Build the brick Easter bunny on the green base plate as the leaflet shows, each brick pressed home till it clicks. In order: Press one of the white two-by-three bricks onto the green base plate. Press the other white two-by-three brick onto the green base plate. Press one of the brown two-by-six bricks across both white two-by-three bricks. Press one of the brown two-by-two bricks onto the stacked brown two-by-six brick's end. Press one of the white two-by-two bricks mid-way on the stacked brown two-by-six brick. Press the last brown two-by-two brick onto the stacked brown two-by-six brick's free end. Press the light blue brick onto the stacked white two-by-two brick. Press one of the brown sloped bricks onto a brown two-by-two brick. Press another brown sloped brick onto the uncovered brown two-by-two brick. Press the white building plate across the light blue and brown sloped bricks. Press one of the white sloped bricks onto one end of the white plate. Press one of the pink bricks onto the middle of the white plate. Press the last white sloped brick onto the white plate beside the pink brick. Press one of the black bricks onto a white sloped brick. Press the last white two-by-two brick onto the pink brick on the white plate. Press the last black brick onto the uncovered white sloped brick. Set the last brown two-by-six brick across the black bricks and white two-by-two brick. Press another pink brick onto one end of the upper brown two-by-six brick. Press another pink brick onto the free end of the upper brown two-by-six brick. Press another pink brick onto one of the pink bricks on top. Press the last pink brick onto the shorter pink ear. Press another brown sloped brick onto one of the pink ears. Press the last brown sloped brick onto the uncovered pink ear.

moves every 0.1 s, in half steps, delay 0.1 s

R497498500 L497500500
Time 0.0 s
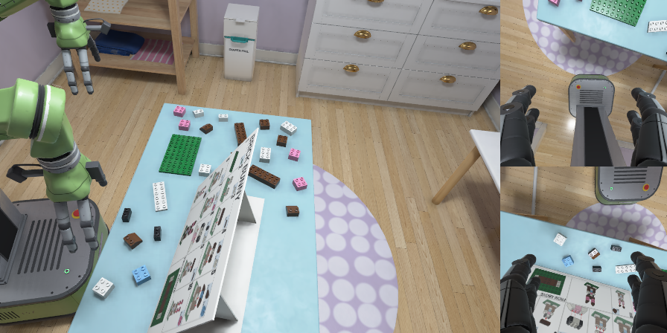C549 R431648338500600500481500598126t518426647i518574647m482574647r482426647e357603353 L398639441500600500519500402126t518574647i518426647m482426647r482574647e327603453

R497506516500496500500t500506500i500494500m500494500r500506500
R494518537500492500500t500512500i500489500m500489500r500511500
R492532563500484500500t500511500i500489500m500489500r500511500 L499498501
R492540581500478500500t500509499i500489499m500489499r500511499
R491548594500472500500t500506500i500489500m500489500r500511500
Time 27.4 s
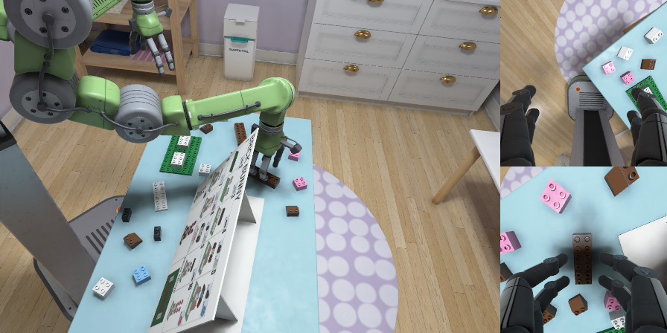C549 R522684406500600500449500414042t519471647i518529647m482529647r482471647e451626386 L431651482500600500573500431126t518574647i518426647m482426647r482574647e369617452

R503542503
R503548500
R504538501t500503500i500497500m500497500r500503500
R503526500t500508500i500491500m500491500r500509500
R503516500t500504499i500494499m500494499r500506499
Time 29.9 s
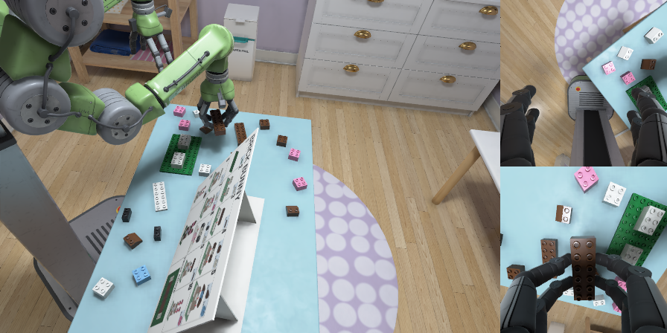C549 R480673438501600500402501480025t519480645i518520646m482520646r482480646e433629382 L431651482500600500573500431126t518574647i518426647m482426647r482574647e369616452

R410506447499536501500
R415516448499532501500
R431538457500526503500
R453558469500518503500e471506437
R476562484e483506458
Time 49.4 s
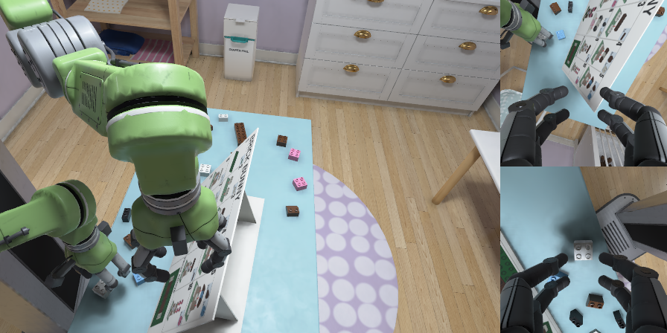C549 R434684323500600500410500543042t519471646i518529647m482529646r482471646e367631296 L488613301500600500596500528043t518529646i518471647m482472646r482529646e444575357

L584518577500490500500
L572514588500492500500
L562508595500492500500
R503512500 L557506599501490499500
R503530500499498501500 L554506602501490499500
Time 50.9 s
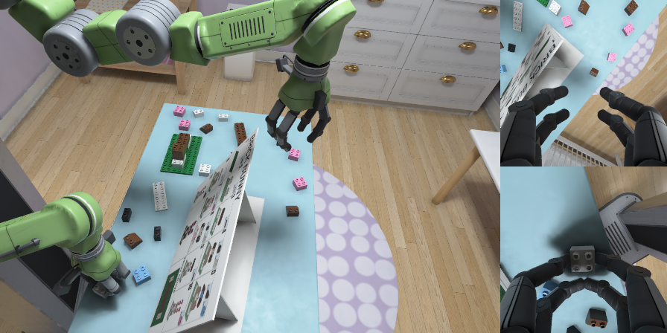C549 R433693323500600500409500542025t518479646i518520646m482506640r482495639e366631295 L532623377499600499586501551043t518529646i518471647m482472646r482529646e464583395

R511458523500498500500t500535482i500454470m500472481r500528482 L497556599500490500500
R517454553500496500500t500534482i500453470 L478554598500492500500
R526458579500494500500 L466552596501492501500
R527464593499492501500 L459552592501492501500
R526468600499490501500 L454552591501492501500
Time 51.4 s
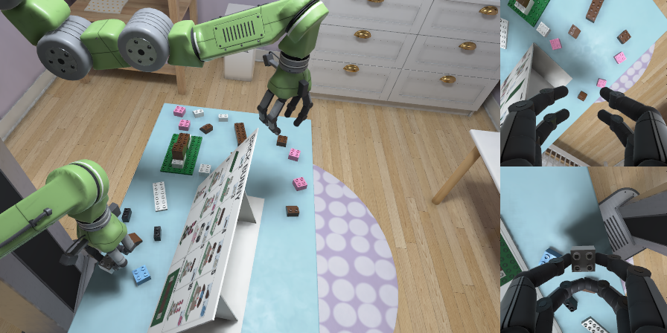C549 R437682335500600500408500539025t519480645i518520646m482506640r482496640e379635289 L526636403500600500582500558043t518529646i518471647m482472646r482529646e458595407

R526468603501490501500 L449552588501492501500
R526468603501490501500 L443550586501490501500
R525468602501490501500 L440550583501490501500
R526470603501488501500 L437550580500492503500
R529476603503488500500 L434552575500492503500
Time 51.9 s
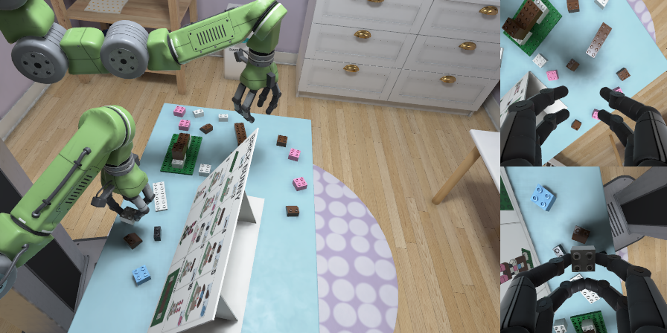C549 R443673362499600499405500530025t519480645i518520646m482506640r482496640e404638302 L510648425501600500576500564043t518529646i518471647m482472646r482529646e442606416

R528482605501488499500 L429552571501492501500
R528490605501490499500 L426550568501492501500
R528496605501490501500 L425548567500492503500
R528502605501488501500 L425550567500494503500
R528508605503488500500 L423550566501494501500
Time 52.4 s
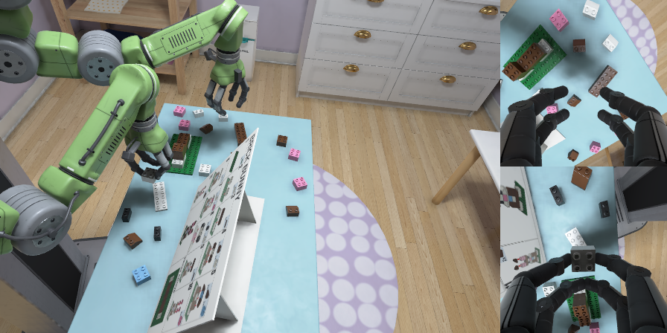C549 R449669389499600499402499521025t519480645i518520646m482506640r482496640e419635325 L490660444500600500572500570043t518529646i518471647m482472646r482529646e425615420

R529514606503490500500 L422550567501492501500
R529516606501490499500 L422546567501492501500
R529516606501490499500 L423544568501494501500
R526516600504492498500 L424536571500494503500
R527516593504492498500 L424530574500494503500
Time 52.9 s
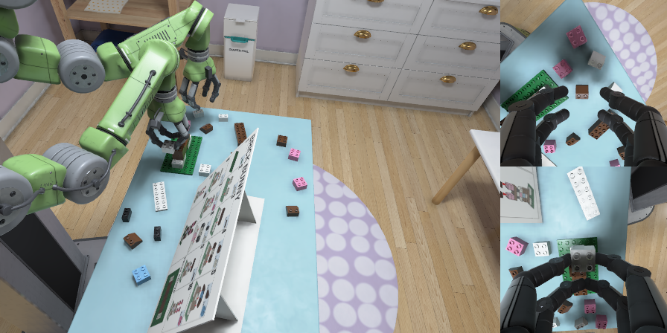C549 R455672417499600498401499511025t519480645i518520646m482506640r482496640e429633349 L468671462500600500567500574043t518529646i518471647m482472646r482529646e411621420

R523514571 L441520557501496501500
R513510536503498500500 L472512529
hold
hold
hold
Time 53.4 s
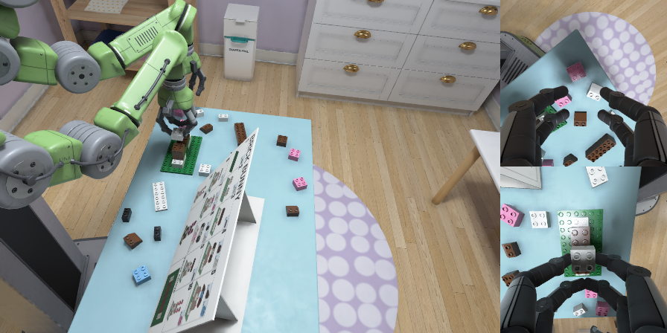C549 R458673429499600499400499508025t519480645i518520646m482506640r482496640e433629361 L458674472500600500566500575043t518529646i518471647m482472646r482529646e407622420

R509516511 L472502534500496500500
R511524521501498499500 L440502567500494500500
R508518518 L430500582500494500500
L437498577501496501500
Re484504494 L451504561501496501500e489504512
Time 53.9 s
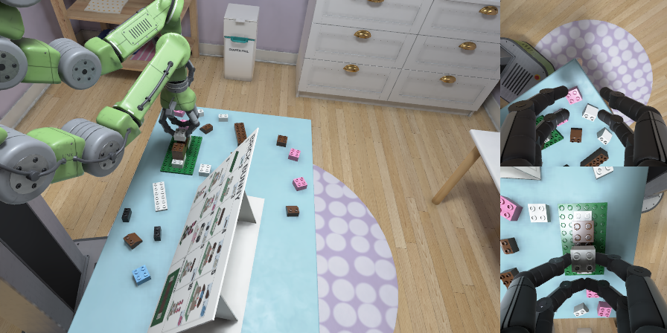C549 R460676432500600500400500508025t519480645i518520646m482506640r482496640e434629362 L445673487500600500563500578043t518529646i518471647m482472646r482529646e406621424

R504504498 L468514539e489508506
L486514519e489506498
hold
hold
hold
R501522501
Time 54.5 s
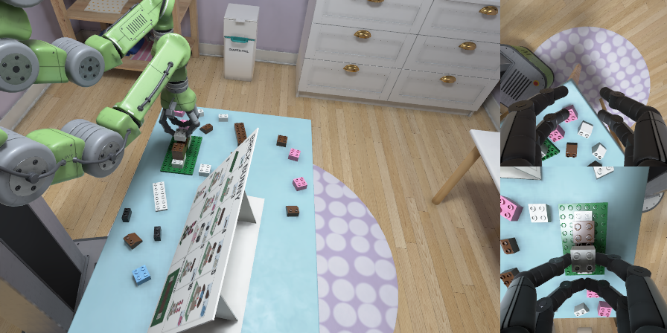C549 R460676431500600500400500508025t519480645i518520646m482506640r482496640e434629362 L440675492500600500562500579043t518529646i518471647m482472646r482529646e406623426

R500536503499500501500 L503504500
R501532499
R503520497
R503514497
R501512501
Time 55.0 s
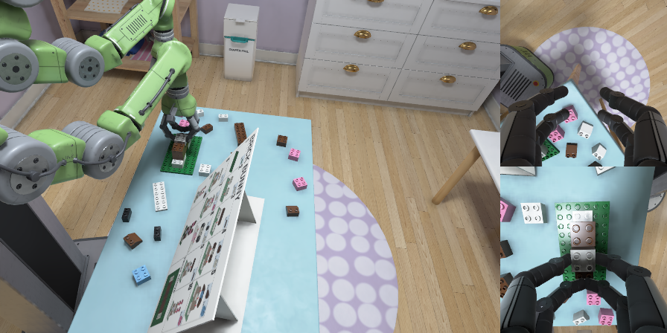C549 R459681431500600499400500508025t519480645i518520646m482506640r482496640e434630362 L440675492500600500562500579043t518529646i518471647m482472646r482529646e406623426

R501508501
R501506499
hold
R506506500
R506506502
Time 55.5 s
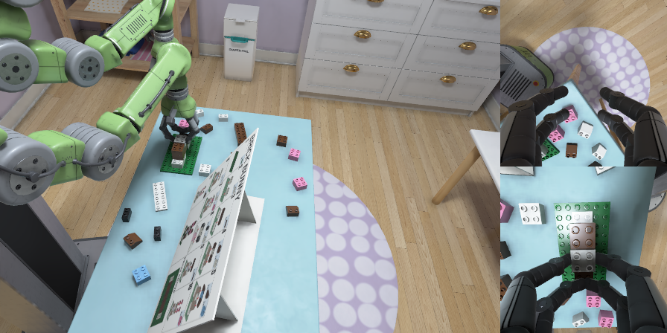C549 R459681431500600500400500508025t519480645i518520646m482506640r482496640e433630361 L440675492500600500562500579043t518529646i518471647m482472646r482529646e406623426

R504508504
R501518501
R501526501
R501526499
hold
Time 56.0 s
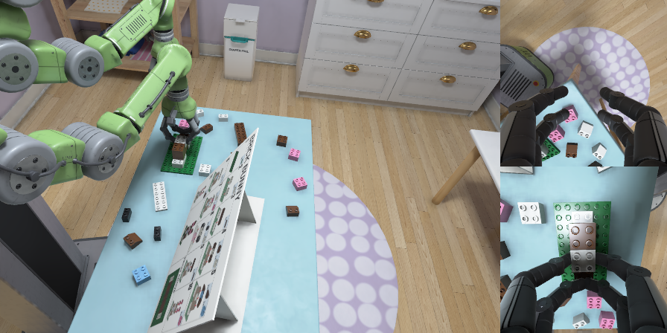C549 R460683431500600500400500508025t519480645i518520646m482506640r482496640e434630362 L440675492500600500562500579043t518529646i518471647m482472646r482529646e406623426

hold
R503516500t500526489i499462481m500477487r500521487 L526506491499490499500
R501510501t500509497i500486496m500492496r500508496 L553506480497480497500
R501508501500500500500t500499500i500500501m500501500r500500501 L575508470497468495500
R504508501t500499500i500501500r500499500 L588510464495456493500
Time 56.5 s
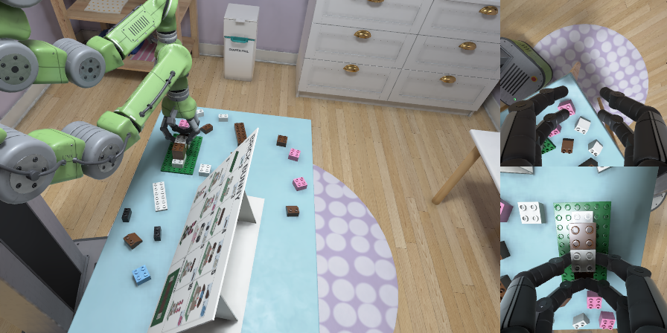C549 R460682431500600499400500508025t519479645i518520646m482506641r482496640e434630362 L445675490501600499556500583043t518529646i518471647m482472646r482529646e407624427

R503506500t500499500i500501500m500501500r500499500 L597510460495448490500
R503500500t500498499i500501499m500501499r500498499 L599510457497442489500
R501482501t500494500i500504499m500507501r500492501 L597510457498438487500
R501462496500498500500t500492501i500506500m500514503r500483504 L597510457499438486500
R500454470500496500500m500516504r500482505 L594510460502438486500
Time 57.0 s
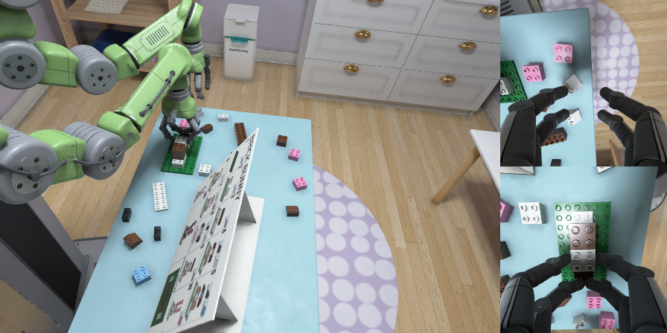C549 R460680431500600499400500508035t519474645i518525646m482512641r482491641e434630362 L471677478510599499507500600043t518529646i518471647m482472646r482529646e414630427

R498460439500492500500t500498501m500513504r500485504 L591510461502436486500
R493480414500486500500t500501501m500508503r500491503 L590510459502436486500
R491502399499484501500r500495501 L590510459505436486500
R491516393499482501500m500503501r500497501 L591510461506436487500
R492520394499480501500e453510399 L593510462508438488500e499510486
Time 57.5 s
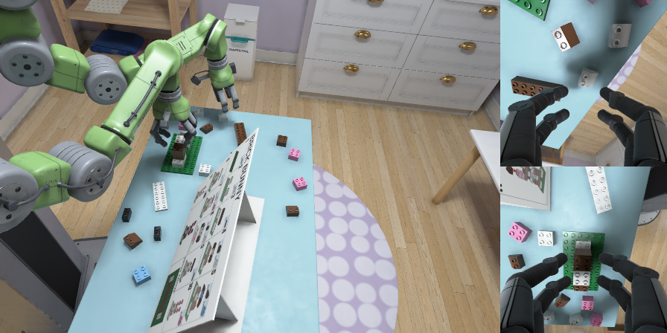C549 R458673415501600500400501499042t519471647i518529646m482527646r482473646e430634349 L493679469518598509456500590043t518529646i518471647m482472646r482529646e420634425

R492520394499478501500 L594512460509438490500e532498483
R491520393497476500500 L598512459511436491500
R491522393497476500500 L602514457509438492500
R492522394499476501500 L605512457509442492500
R491520393499476501500 L604512458511448494500
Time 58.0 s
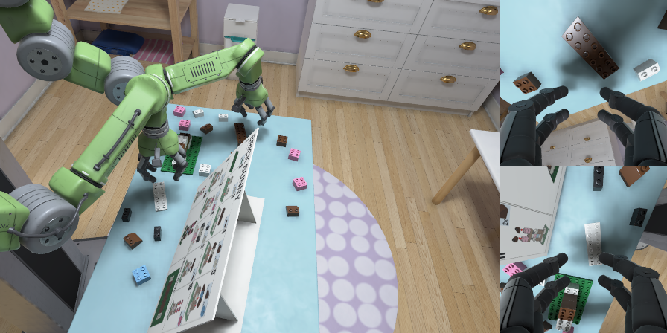C549 R454677384501600501403501477042t519471647i518529646m482529647r482472647e417638320 L519681457515595529412499548043t518529646i518471647m482472646r482529646e442629421

R491520393497476500500 L598514462510456495500
R491518393497476500500 L579516471507470495500
R491520393499478501500 L558518482504482498500
R489518394499480501500 L534516492501490499500
R490518397499480499500 L518510500
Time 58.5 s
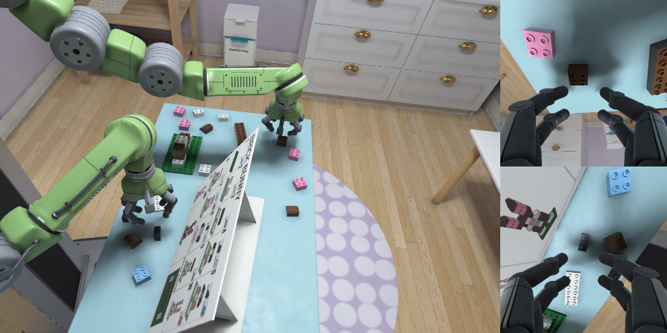C549 R452680358500600501409500459042t519471647i518529646m482529647r482472647e404637304 L537683450507592538402499520043t518529646i518471647m482472646r482529646e460618418

R491518401499482499500
R493518411497486500500e409482476
R497516431497490500500e427490489
R499516453497494500500e443498492 Le474518496
R501512474
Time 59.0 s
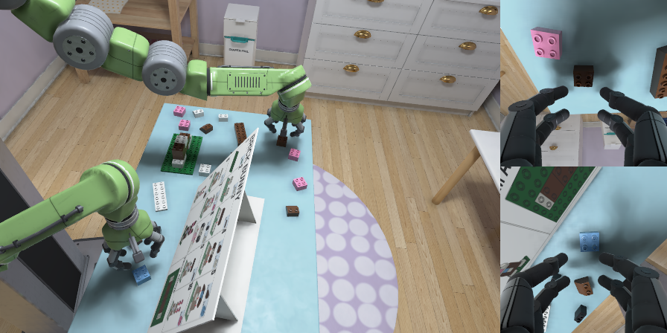C549 R448684334500600501416501446042t519471647i518529646m482529647r482472647e385634300 L538683449507592538402500518043t518529646i518471647m482472646r482529646e461618418

hold
hold
hold
hold
R504502501500498500500
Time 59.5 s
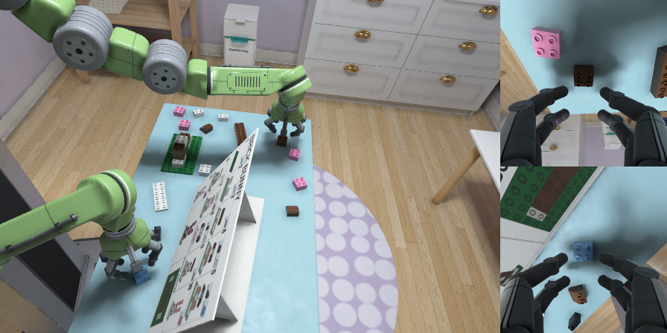C549 R448685331500600500416500445042t519471647i518529646m482529647r482472647e383635301 L538683449507592538402500518043t518529646i518471647m482472646r482529646e462617418

L510518501
L511534502
L511546502
L513546503
L511538502t500495500i500505500m500504500r500495500
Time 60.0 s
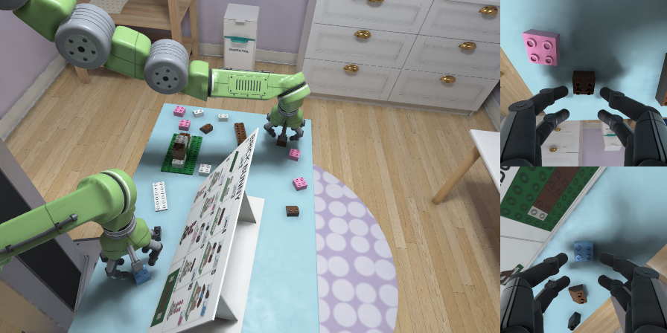C549 R448685331500600500417501444042t519471647i518529646m482529647r482472647e383635301 L538689449507592538402500518043t518529646i518471647m482472646r482529646e463617418

L511526502t500489500i500511500m500510500r500489500
Lt500489500i500512500m500511500r500489500
Lt500496499i500507498m500506499r500494499
L511510502t500486494i500522491m500520492r500480492
Lt500473486i500539478m500534480r500465480
